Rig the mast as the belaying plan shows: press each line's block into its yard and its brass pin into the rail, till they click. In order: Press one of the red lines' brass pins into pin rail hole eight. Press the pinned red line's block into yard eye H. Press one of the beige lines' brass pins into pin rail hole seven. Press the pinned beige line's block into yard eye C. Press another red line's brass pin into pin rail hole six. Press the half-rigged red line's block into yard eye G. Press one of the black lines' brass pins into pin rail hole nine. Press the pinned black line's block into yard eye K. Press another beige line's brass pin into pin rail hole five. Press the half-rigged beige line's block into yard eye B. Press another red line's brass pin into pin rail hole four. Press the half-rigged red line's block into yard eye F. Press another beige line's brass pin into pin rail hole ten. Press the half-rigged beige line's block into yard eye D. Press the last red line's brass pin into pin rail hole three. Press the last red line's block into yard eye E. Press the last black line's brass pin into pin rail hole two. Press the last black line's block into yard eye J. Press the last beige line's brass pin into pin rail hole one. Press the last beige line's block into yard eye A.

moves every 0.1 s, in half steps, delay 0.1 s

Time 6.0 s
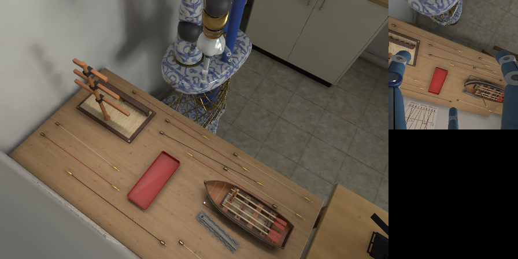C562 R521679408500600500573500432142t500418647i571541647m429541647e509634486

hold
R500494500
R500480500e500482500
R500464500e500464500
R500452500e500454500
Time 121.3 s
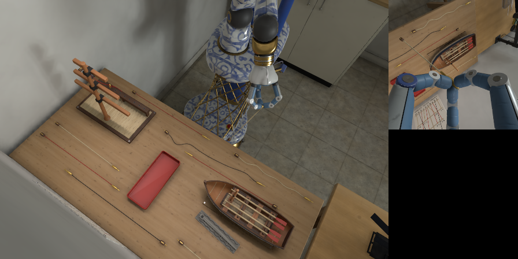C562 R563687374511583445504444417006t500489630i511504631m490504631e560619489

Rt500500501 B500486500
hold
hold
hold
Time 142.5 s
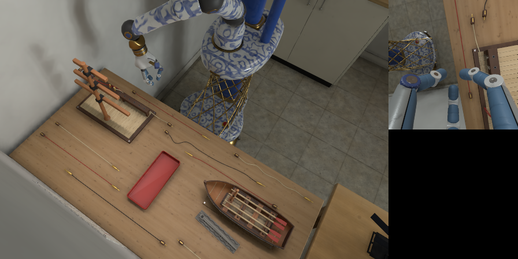C562 R468747444528594482406523475025t500479647i518510646m482510646e521647453

R509516477503522490500
R509518477503522490500
R510516475501520490500
R510516475501520490500
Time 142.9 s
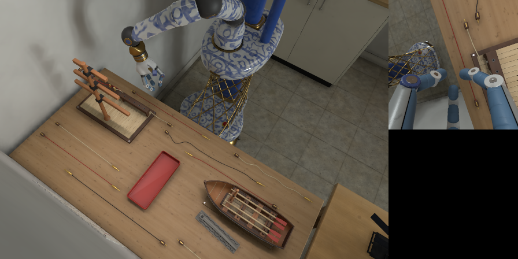C562 R470750439532593479405530490025t500479647i518510646m482510646e520651451

R511516477503520490500
R511516477503520490500e497520484
R509518477503520488500
R509518477503520488500
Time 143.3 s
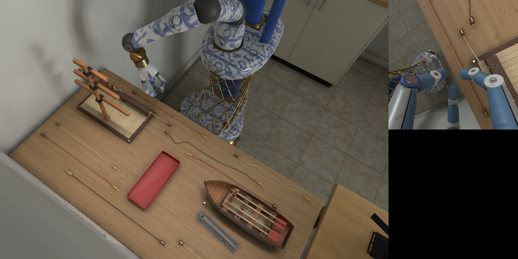C562 R472754434536590476408538505025t500479647i518510646m482510646e519655448

R509516477503520490500
R510516475503520490500
R511518477503520490500
R509516477503520488500
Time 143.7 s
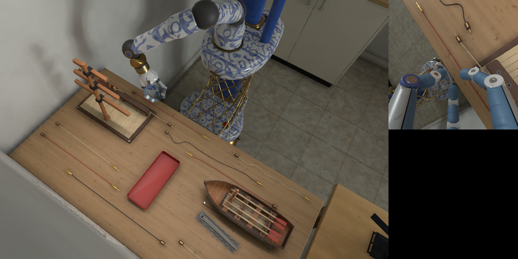C562 R474758429539588474413545520025t500479647i518510646m482510646e518658446

R509516477505518488500
R510516475505518488500
R510516475505518488500
R509516477505520488500
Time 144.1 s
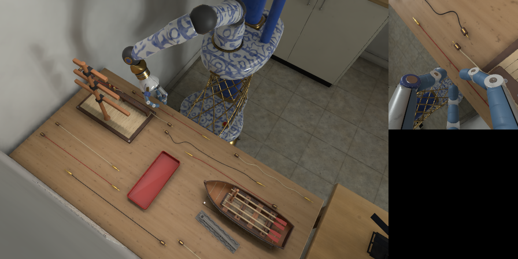C562 R476761424543586472421551533025t500479647i518510646m482510646e517662444

R509518477505520490500
R509516481503516490500
R509512483503512492500
R505508488502510494500e501514492
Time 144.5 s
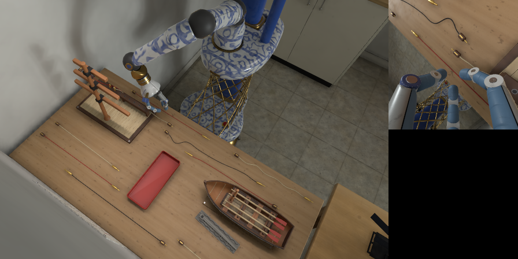C562 R478764419546583469429555544025t500479647i518510646m482510646e516665443

R503504492502506496500
R502502496
hold
hold
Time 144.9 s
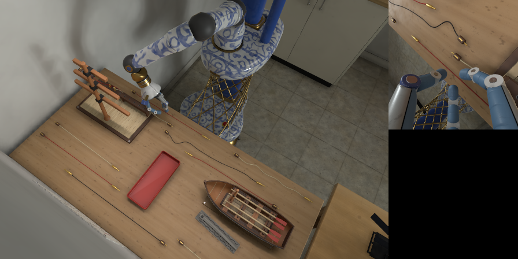C562 R479765418547583468432556546025t500479647i518510646m482510646e516667442

R504510494500502500500
R509524485500506500500
R516540475500508500500
R522548466500508500500
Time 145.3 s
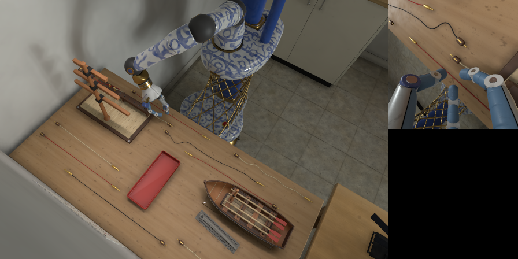C562 R480770415546583467433556549025t500479647i518510646m482510646e517669440

R524550466500508500500
R524544472
R519532483
R511524489
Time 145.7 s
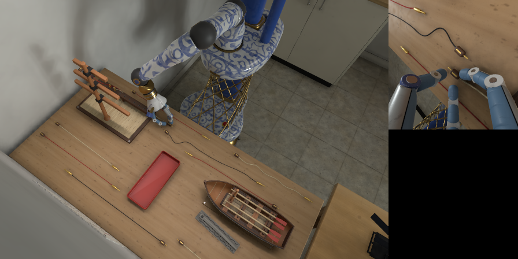C562 R485779409545583466435556551025t500479647i518510646m482510646e518674438

R506516496
R502510500500502500500
Ri501503501m499502501
Rm498504502
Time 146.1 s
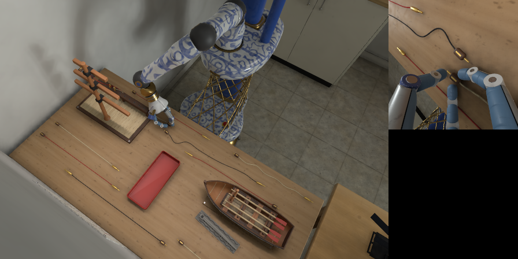C562 R485781409544582465435557551022t500479647i517508645m483507645e518674437

Ri502505502
Rm497505502
Rt500504500i500503502m500503502
R502510500t500506500i498501502m502501502
R502512500t500506499i497501501
Rt500506499i497501501m503501501
Rt500505500i497502502m503502502
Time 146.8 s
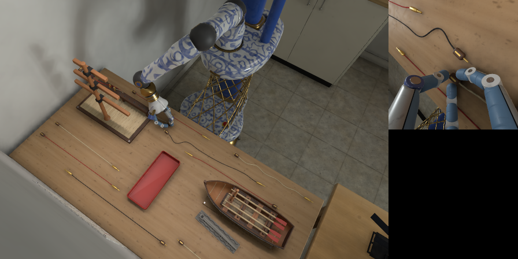C562 R485781409544582465435557551014t500485647i514504645m486504645e518675437

Rt500500501i499503502m499504502
Rt500504497i495501498m506501498
Rt500510493i488497493m512497493
Rt500514492i483494490m518494490
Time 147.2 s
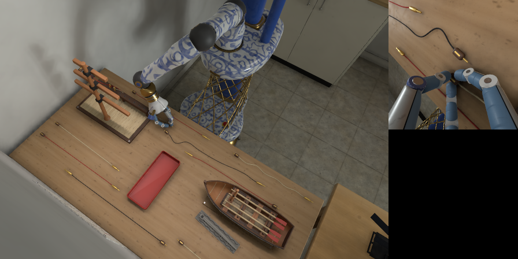C562 R485781409544582465435557551008t500489645i512503644m488503644e518675437

Rt500511494
Rt500508496
R502502500
R502498500
R502490500i483495491e508498495
R500480502
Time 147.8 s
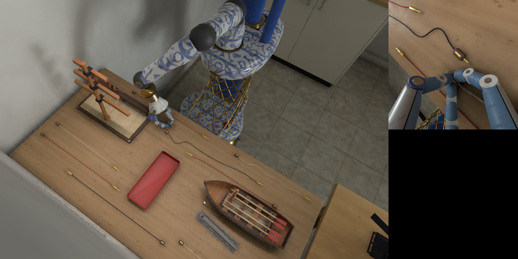C562 R486781409544582465436557551006t500491644i512503644m488503644e518675437

R500468502
R500462500
R500466500
R500476500
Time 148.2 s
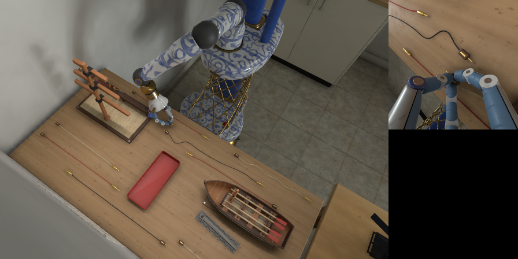C562 R486775409544583465435556551006t500491644i512503644m488503644e520670438

R500486500i483495490m518495490
hold
hold
Rt500507497i482495490
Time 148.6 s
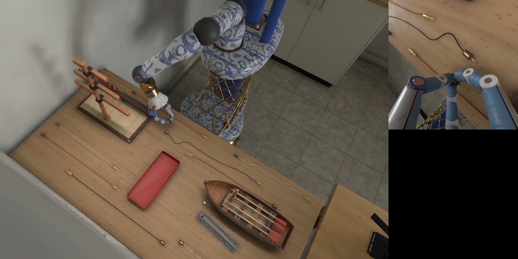C562 R486772409544582465435557551006t500491644i512503644m488503644e521669438

R498498502
R496488504500504500500
R493474509502508502500
R487454517504516504500
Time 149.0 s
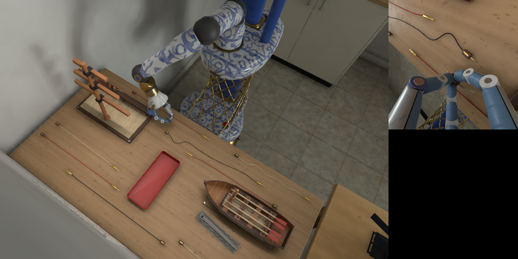C562 R485770409543583464437556554006t500492644i512503644m488503644e521666439

R483438523504524504500e525450516
R478420530506530504500e534440522
R474408532506534504500t500506497i482496490m519496490e536432530
R474402536506538504500e539430538
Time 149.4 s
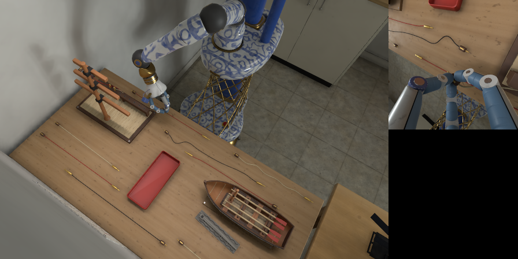C562 R481757414534585460446552566006t500492644i512503644m488503644e525658442

R472400538506540504500e541432541
R472402536504538504500t500505497i481496489m519495489e541440541
R472400534502538504500e539444544
R470408534500538502500e535452542
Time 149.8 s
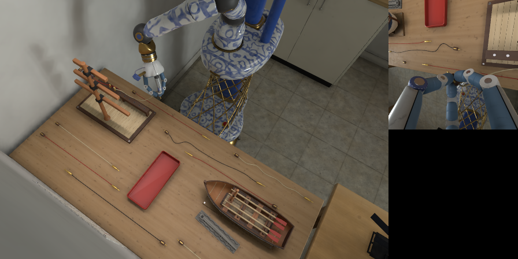C562 R474733423517587454468549581006t500492644i512504644m488504644e536640453

R466418536500538502500e527462538
R454438535500538502500e514476527
R442462534498538502500e497492512
R428494533496538502500e474510496
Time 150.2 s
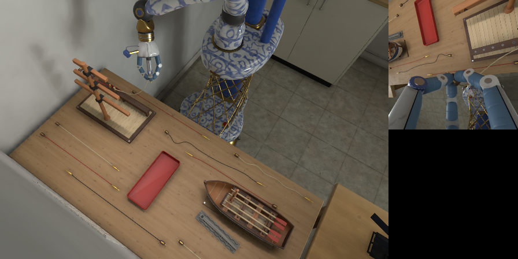C562 R464719430502587451491549587006t500492644i512504644m488504644e539635459

R416518532494538502500m520496488
R410532532494538502500
R408538532492538503500t500504498m520496489
R408540532490536503500m519496489e439540488
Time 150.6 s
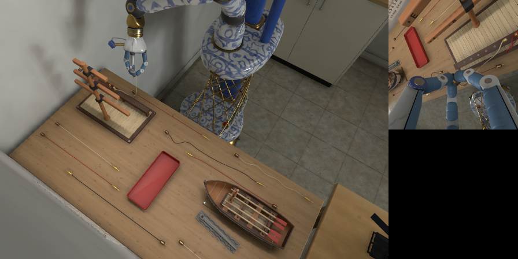C562 R445725437487585449514553584006t500492644i512504644m489504644e528641457

R408540532490536503500e439542490
R408538532490536503500i480496489e439542494
R412538528488536503500m520496489e442542498
R423534515488530503500i480497489
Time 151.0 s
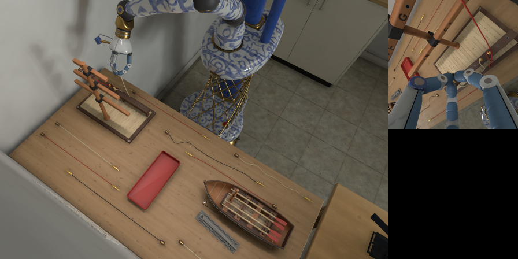C562 R426732443473581447535559573006t500492644i512504644m489504644e515650455

R432530503490522503500
R447526485494514502500i481497489
R460522475496508502500m520497489
R472516468498504502500
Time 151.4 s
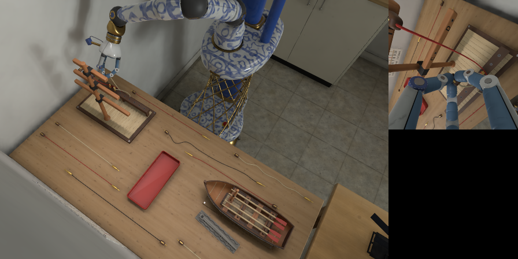C562 R414738441466578447542563566006t500492644i512504644m489504644e507657455

R478512469t500503499i480496489
R484508477
R491504485
R495502492500500500500
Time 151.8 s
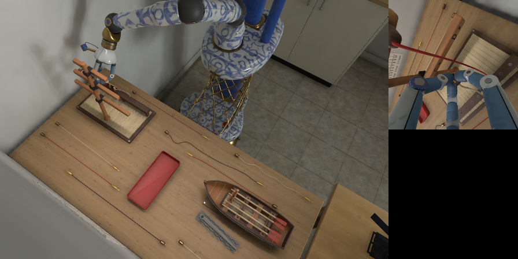C562 R410740436466578447542563565006t500492644i512504644m489504644e506660454

hold
hold
Rm520496488
Rt500502499i479497488
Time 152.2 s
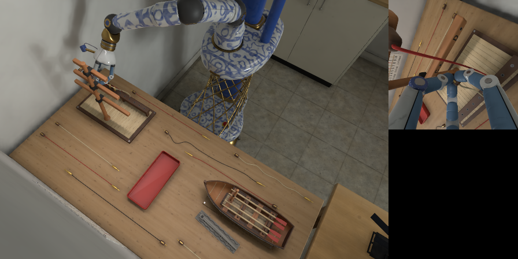C562 R410740436466578447542563565006t500492644i512504644m489504644e505660454

hold
R500500498500500502500
R497498492503500508500i480497489e509504487
R495496486505500512500
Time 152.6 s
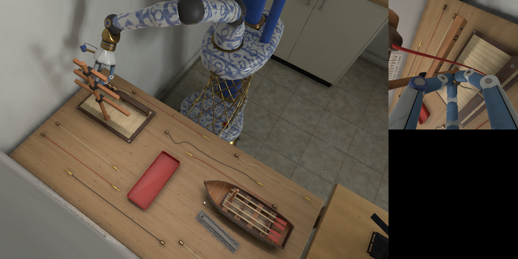C562 R409740435464577448541563566006t500492644i512505644m489504644e506660453

R493496484507500516500
R493498486507502516500
R495498488505502510500
R495498490502500504500i479497488
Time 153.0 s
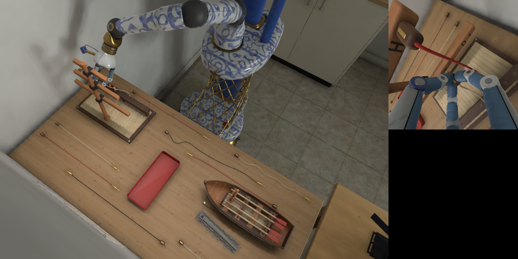C562 R408739432457576451535564568006t500492644i512505644m489504644e510661450

R495500492
R496500496498500498500m521497488
R496500498491500489500
R494500500485500479500
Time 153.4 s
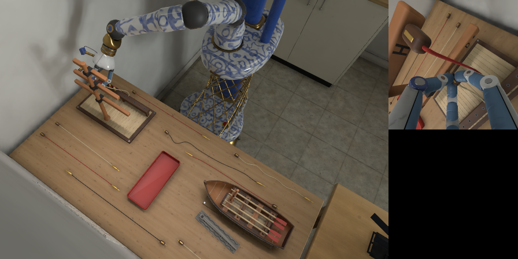C562 R407739431459576450537564567006t500492644i512505644m489504644e508661451

R494502500482500473500t500510495i484492491m517493491
R496502498484500475500
R498502498494500496500
R502504496505500518500i483493490m517492490e523496480
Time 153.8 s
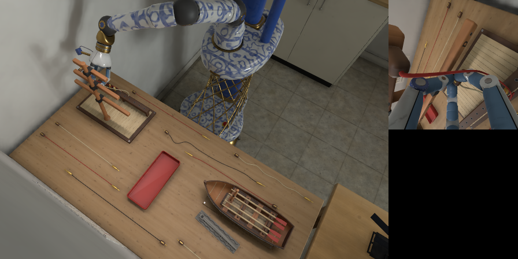C562 R406740431469576442546565561004t500494644i512504644m489504645e501663455

R505502492516500527500t500508495
R503502492520500523500
R498500494508500503500
R494500496493500484500
